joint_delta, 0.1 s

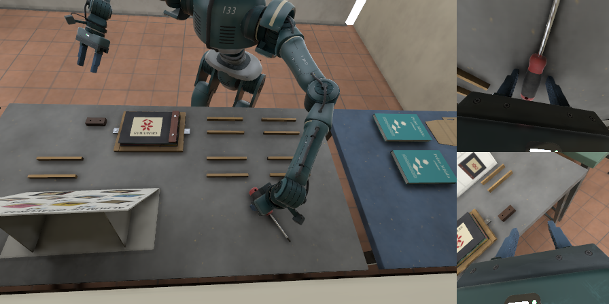R joints 80 91 -82 131 56 -56 -129, 452 -359 998, 70 0 -71, 0 -100 0, 60. L joints 87 51 -104 48 112 -85 -121, 528 453 875, -11 -22 -97, 91 -42 0, 56. Torso joints 378. Base. Camera 814 436 1583, -48 -21 -85, -51 86 7

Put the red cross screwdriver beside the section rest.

L500500500500500500500460 B500500500
